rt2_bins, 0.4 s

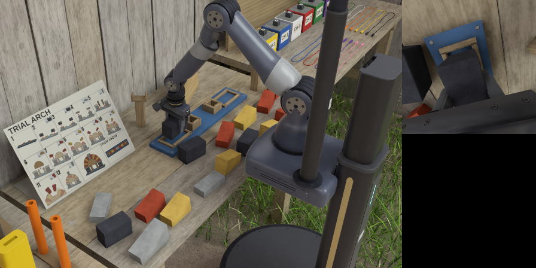R 547 51 73, 10 -6 -99, 100 1 10, 50. Base. Camera -467 1276 1197, 47 -65 -59, -81 -59 1

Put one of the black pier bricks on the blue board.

0 128 129 123 126 127 128 161 128 128 128
